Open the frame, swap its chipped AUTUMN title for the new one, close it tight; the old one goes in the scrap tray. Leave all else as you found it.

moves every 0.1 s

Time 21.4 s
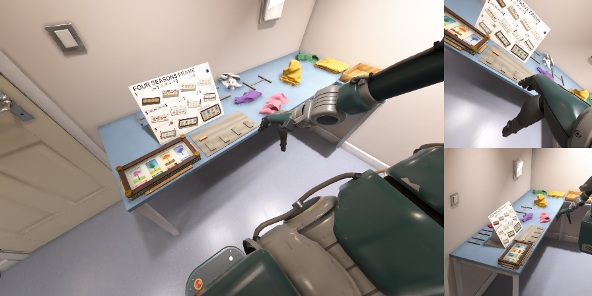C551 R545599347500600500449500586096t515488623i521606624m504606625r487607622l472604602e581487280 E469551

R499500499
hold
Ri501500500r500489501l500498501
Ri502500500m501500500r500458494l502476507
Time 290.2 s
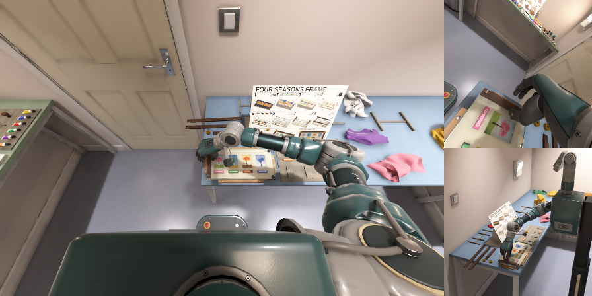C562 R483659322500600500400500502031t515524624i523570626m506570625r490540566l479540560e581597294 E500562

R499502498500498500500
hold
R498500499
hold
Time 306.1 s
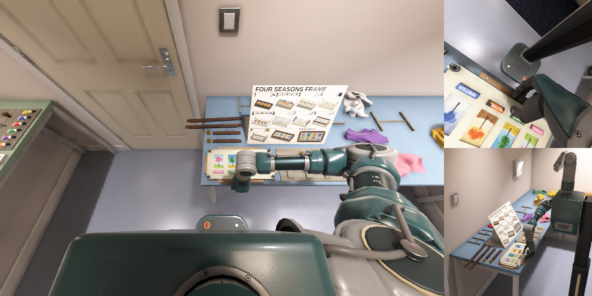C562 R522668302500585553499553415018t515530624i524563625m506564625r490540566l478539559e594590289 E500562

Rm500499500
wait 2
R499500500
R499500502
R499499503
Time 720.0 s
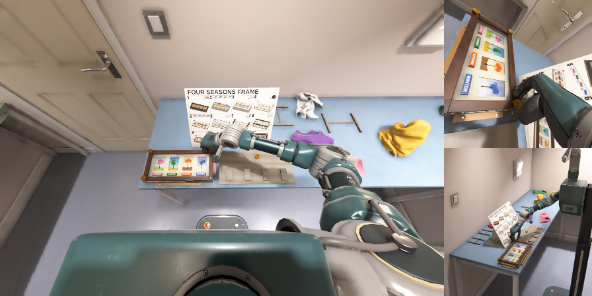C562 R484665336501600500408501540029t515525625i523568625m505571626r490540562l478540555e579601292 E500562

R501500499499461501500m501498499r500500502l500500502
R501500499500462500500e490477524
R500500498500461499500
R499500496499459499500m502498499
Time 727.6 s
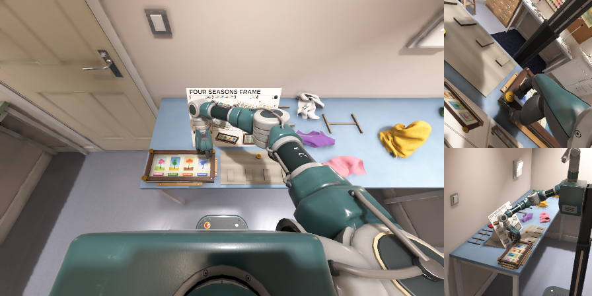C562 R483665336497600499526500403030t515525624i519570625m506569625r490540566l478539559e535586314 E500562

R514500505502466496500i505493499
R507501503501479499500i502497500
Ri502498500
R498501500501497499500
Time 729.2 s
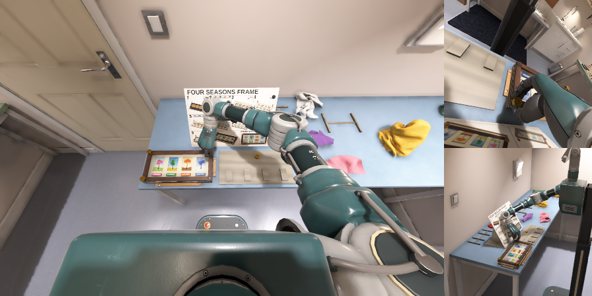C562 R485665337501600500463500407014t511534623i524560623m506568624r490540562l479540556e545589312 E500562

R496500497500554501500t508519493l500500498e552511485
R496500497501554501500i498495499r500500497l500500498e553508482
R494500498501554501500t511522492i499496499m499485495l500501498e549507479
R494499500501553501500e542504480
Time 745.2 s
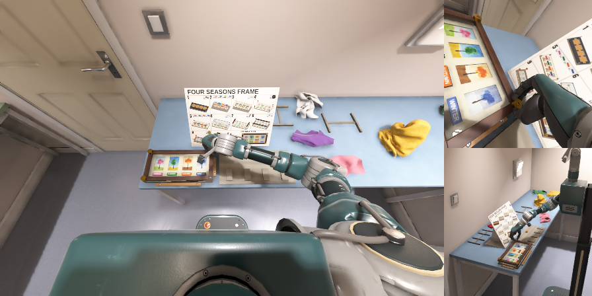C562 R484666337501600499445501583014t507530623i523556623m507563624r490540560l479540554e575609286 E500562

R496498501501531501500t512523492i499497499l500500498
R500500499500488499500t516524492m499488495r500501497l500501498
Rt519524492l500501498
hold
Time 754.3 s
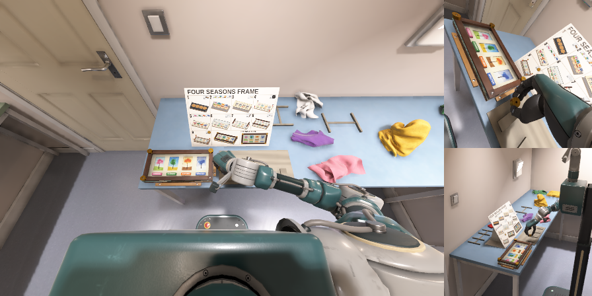C562 R495655308499600500449500586017t515531624i524563625m506564624r490542556l478542551e591611265 E500562

R461498480500528500500
R472498484500520499500
R483499490500513499500
R492500495
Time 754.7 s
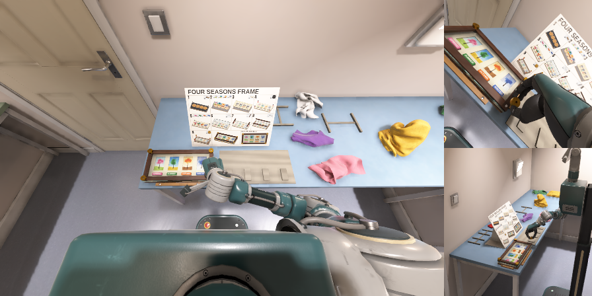C562 R485654302499600500474500597017t515531624i524563625m506564624r490543556l478542551e572625260 E500562

R496501497500502499500
hold
hold
hold
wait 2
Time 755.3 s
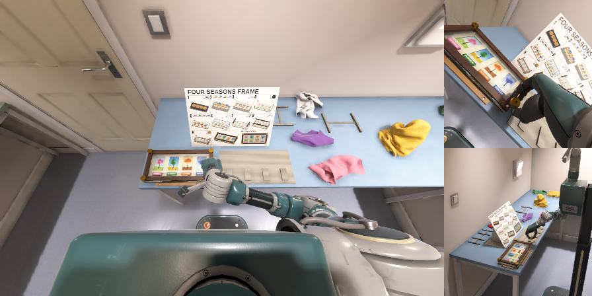C562 R485654302500600500475500597017t515531624i524563625m506564624r490543556l478542551e570626259 E500562

R500504499
R500510499
R500513498
R499512499
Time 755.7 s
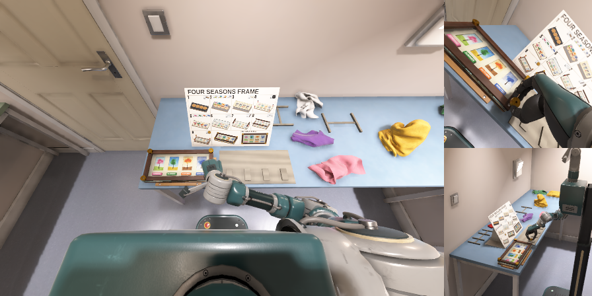C562 R485658302500600500475500597017t515531624i524563625m506564624r490543556l478542551e571626258 E500562

R499511499
R499511499
R499509499
R499507499
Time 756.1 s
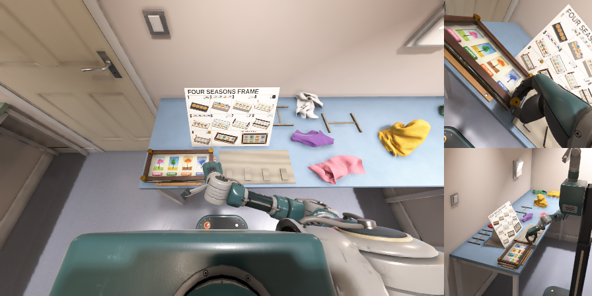C562 R485662302500600500475500597017t515531624i524563625m506564624r490543556l478542551e571626257 E500562

R499505499
R499504499
R499502499500499500500
hold
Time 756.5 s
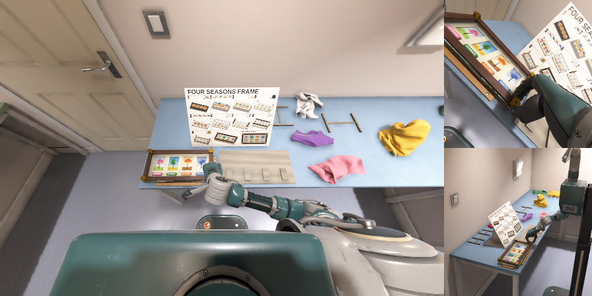C562 R485664302500600500474500597017t515531624i524563625m506564624r490543556l478542551e572626256 E500562

hold
R499500499
hold
R499501499
R499502499
hold
R499502499
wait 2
R499500499500504500500t501513497i499494499m500493498
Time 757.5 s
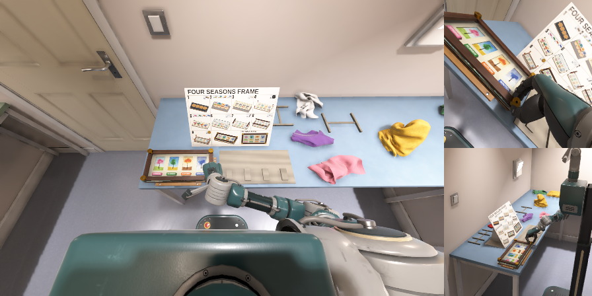C562 R485665302500600500474500597017t515531624i524562625m506564624r490543556l478542551e572626256 E500562

R498498500500509500500t502521493i499490497m500489496
R498499500500516500500t502522492i498489496m500488495
R498499500500520500500t503521493i498490497m499489495
R498499500500515499500t503517495i499493498m499491496
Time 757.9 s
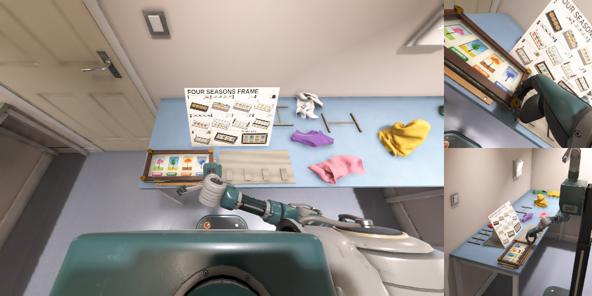C562 R485664302500600500491500600016t514531624i524561624m507563624r490543556l478542551e565629252 E500562

Rt503515496i499494499m499492497
R499499499t503512497i499495499m500494498
Rt503509498i499497499m500495498
Rt502506499i500498500m500497499
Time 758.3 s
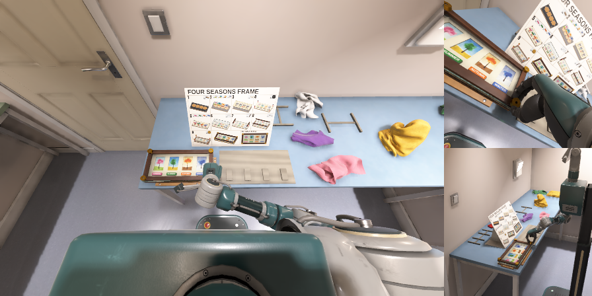C562 R485664302500600500500500600017t514531624i524562625m506564625r490543556l478542551e563630251 E500562

R499500499500498500500t500502500i500499500m500499500
R499500499500494500500t499500500i500500499m500500499
R499500499500486500500t500499500i500501500m500501500e518492511
R499500499500475500500t500498500i500502500m500502500
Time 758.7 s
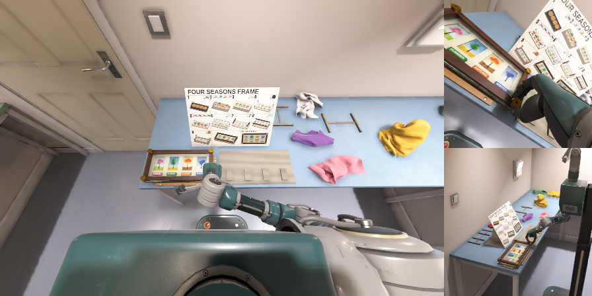C562 R485664302500600500489500599019t514529625i524563625m506565625r490543556l478542551e567628254 E500562

R500500499500462500500t500498499i500502500m500502500
R501500498500452500500t500496500i500504500m500504500e545468534
R501500498500447500500t500497500m500502500
R501500499500446500500t500497500i500503500r500499501l500500501
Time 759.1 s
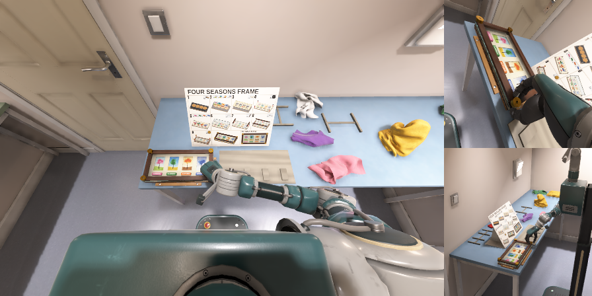C562 R485664301501600500430501571026t514526625i524566625m506568625r490543556l478542551e583616268 E500562

R501500499500447500500t500499500i500502500r500498504l501498503
R501499499500449500500r500499503l500499503
R501499500499453500500l501497503
R501500501499456500500r500500502l501498503
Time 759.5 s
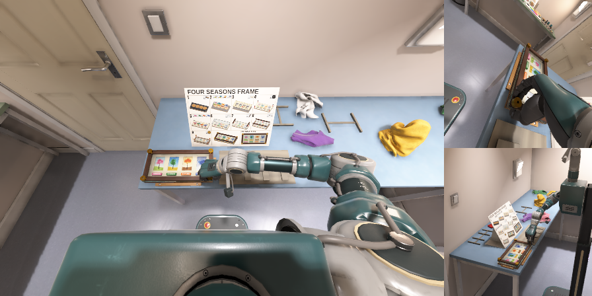C562 R486664301501600501400501504028t514525624i524568625m506568625r490542559l478540554e588597289 E500562

R501500501499456500500e482466542
R500500501500455500500r500500502
R499500501500453500500t501500500r500500502l500501501
R500500500499450499500
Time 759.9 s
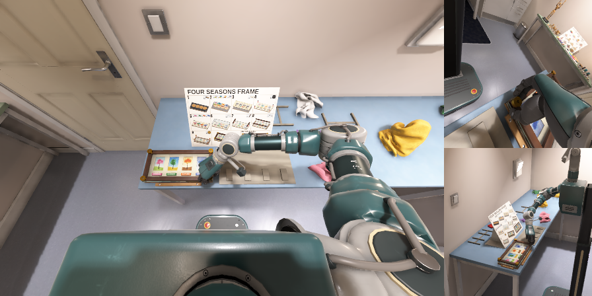C562 R486664302500600501420501441028t514525624i524568625m506568625r490541562l479539557e578588303 E500562

R500500500499448499500r500500502l500501501
R498499501500447499500m501500501r500499501e453495522
R498500501500446499500r500499501
R498500501500446499500r500499501l500500501
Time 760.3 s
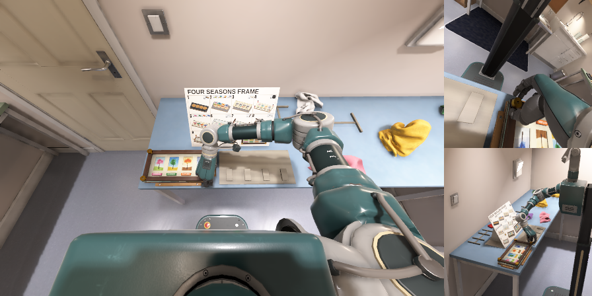C562 R486664302499600500486500401029t515525625i524568625m506568626r490541563l479540557e559586312 E500562

R498500501500447499500r500500502e451491513
R498500501501447499500r500500502l500500501
R498500501501449499500l500500501
R498500500501461499500
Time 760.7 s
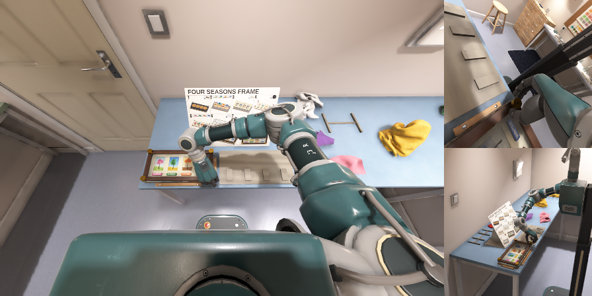C562 R486664303499600499560500420028t515525625i524568625m507568626r490540565l478539559e541583316 E500562

R498500500501475499500
R499500499501488499500
hold
hold
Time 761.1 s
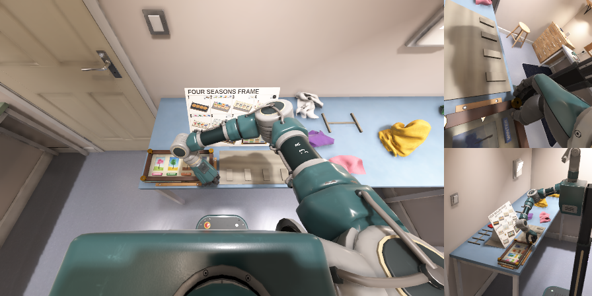C562 R486664303500600500577500436028t515525625i524568625m507568626r490540565l478539559e536582317 E500562

R500500500
Rt500501500i500499500m500498500
Rt500503500i500497500
Rt501508498i499496499m499496498l501500500
R500500499500502500500t500503500i500498500m500496500l501500501
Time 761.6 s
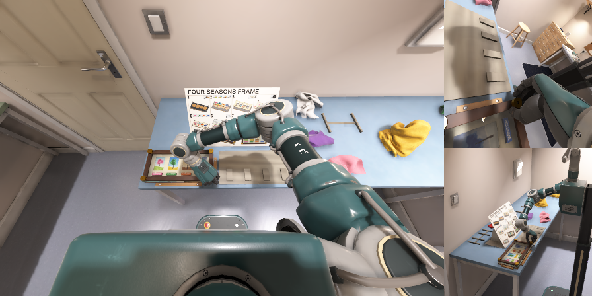C562 R486664303500600500576500435021t516529624i523565625m506566625r490540566l479539559e536582317 E500562

R500500499500505500500t500504499i500498500m500497499l501500500e502498501
R500500499500514500500t501511497i499495499m500493498r500500498l500500498
R500500499500525500500t502520493i499490497m499490495r500500497
R500500499500536500500t501514496i499494498m499492497l500500497
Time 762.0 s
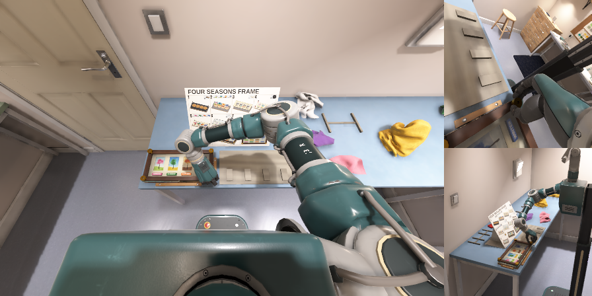C562 R486664303500600500556500417015t516533623i523561624m506565625r490540563l479539557e540582316 E500562

R501500498500545501500t501514496i499495498m499490496r500500497e536508494
R501499498500550501500r500500497l501501498
R500499498500552501500t501515495i499494498m500489496l501501498e546506489
R500499498500552501500t501517494i499493498m500488495r500500497l501501498
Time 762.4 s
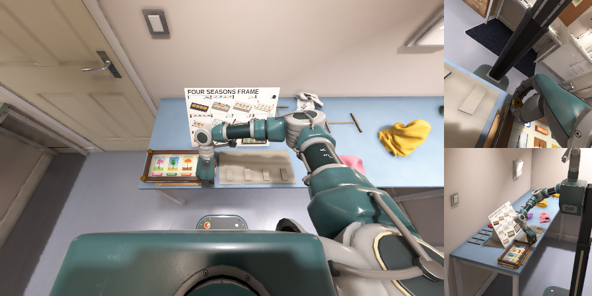C562 R486664302500600500484500401015t516533623i523561624m506565625r490540560l479540555e557586313 E500562

R500499498500552501500t501519493i499492498m500487495l500500498
R499499498500552500500t501520493r500501497l500500498e546503480
R499499498501552500500i499492497m499485494l500500498
R497500499501552501500t504519493i500494498m498486494
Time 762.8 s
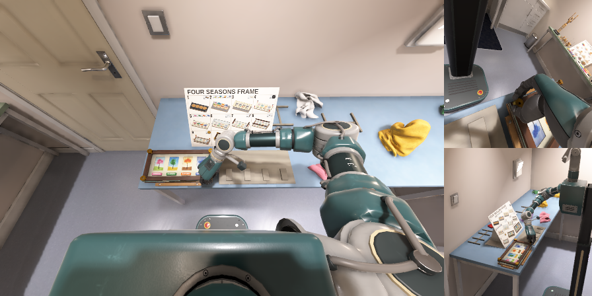C562 R487665301501600499419501441010t514535623i522555622m508567626r490541557l479541552e575588305 E500562

R495499500501550502500t504513495i500501500m498487495r499501499l500501499e534516467
R494498504502548502500t500504499i501504502m498491497r499501499l500501499e529535452
R496498507502549501500t498497502m498492498e521542445
R498498510503550500500t497485505i501506502m499499500r500498509l501498508e511539446
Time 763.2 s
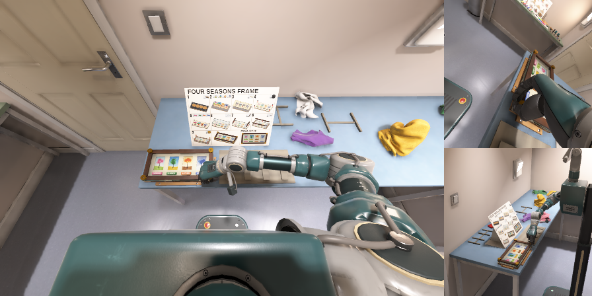C561 R485665299500600497400500509005t516540622i523558624m509563626r490542557l478541551e587600288 E500562

R498498513503551499500t499488504m498499500
R499499514504536499500r500499508
Rt500498500m497499499r500500502l500500502
R501501502m498497498r500500501
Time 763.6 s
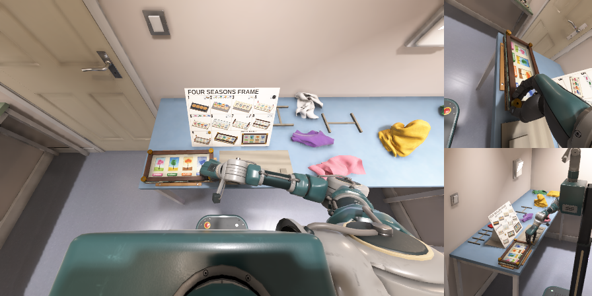C562 R485665301500600500412500547019t516529625i523563625m507565626r490540566l479539559e587611272 E500562

R500500499501500500500t499501499m498497498
hold
Rt499502499
R499500499t499500499i500502500m500499499
R499500499500499500500t499495499i500506500m500504499
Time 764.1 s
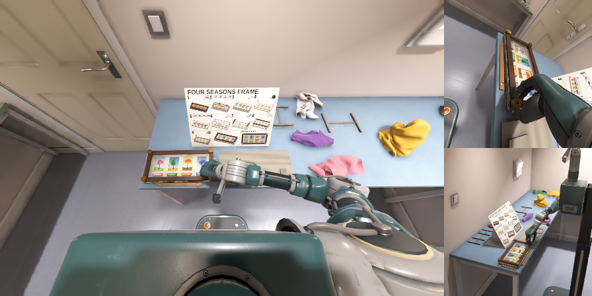C562 R485665302500600500412500547019t515529624i524563625m505564625r490540566l479539559e587611272 E500562

R499499498500497500500t499495500m500505499
R499499498500490500500m500505500
R500500498500479499500m502502501
R500500499500469499500
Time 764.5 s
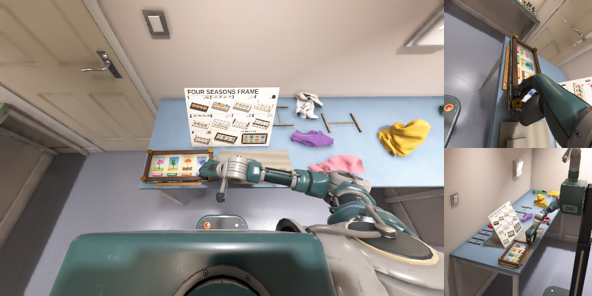C562 R485665301500600500405500532029t514525624i524569625m505569625r490540566l479539559e588607277 E500562

R500500500500460500500
R501500501500456500500t501500500
R501500501500455499500e483476537
R500500500499453499500
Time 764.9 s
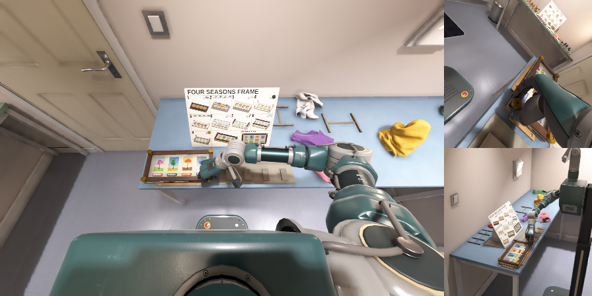C562 R486665302500600501402501479029t515524624i524569625m507569625r490540566l479539559e584595294 E500562

R499500500499452500500
R499500501499452500500
R499500500500452499500
R499500500500451499500
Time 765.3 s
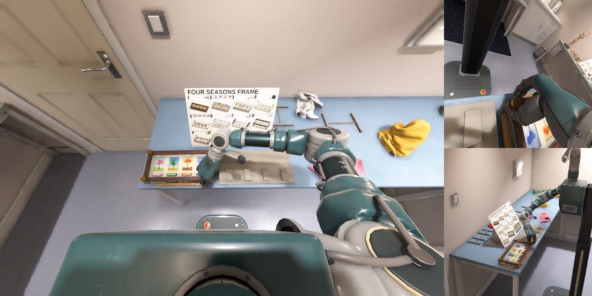C562 R486665302500600501440500420029t515524624i524569625m507569625r490540566l479539559e570592304 E500562

R499500500500451499500
R498500500500451499500
R498500500500451498500e455490516
R498500500500452498500
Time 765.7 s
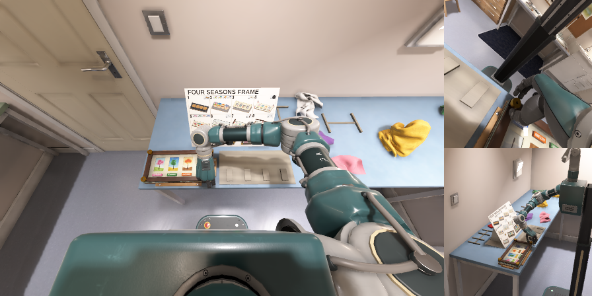C562 R486665302499600500508500400029t515524624i524569625m507569625r490540566l479539559e552590312 E500562

R498499501501452499500
R498499500501456499500
R498500499500467499500e475491505
R499500499500480499500
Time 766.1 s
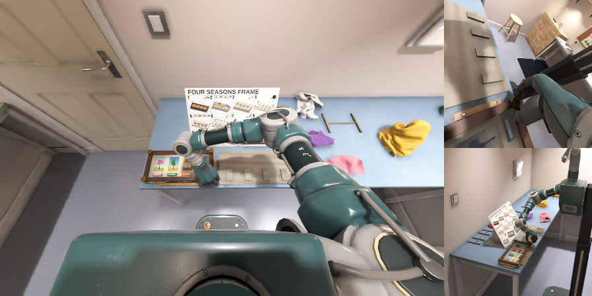C562 R486664303499600500571500430029t515524624i524569625m507569625r490540566l479539559e539586315 E500562

R500500500501491499500
hold
hold
R499500498500501500500t500501500i500499500m500498500
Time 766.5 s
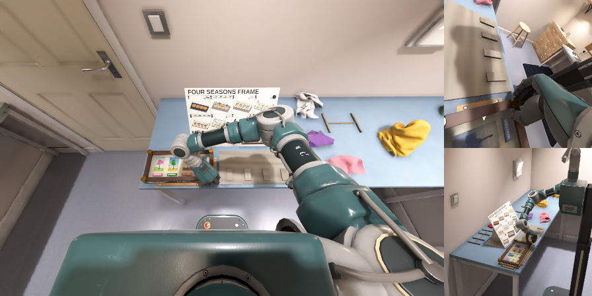C562 R486664303500600500577500436029t515524624i524569625m507569625r490540566l479539559e537585315 E500562

R499500498500502500500t500504500i500496500m500495500
R500500499500504500500
R500499500500508500500t500504500i500496500m500496500
R500499499500517500500t500503500i500497500m499500500
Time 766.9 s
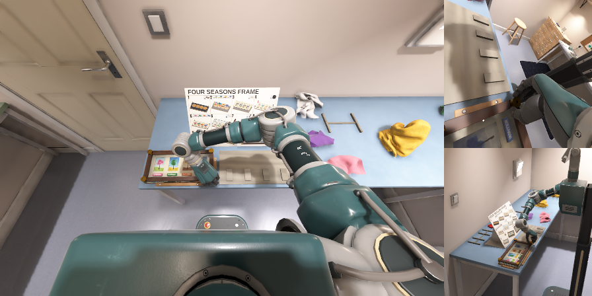C562 R486664303500600500570500429021t515529624i524565625m507565626r490540566l479539559e538586315 E500562

R500500499500528500500t500501500i500499500m500498499
R501500499500540500500t500508498i499497499m500495498r500501498l500500499
R501500498500548501500t501516494i499493497m500491496r500500497l500500497e538508492
R501500498500552501500t502516495l501500497
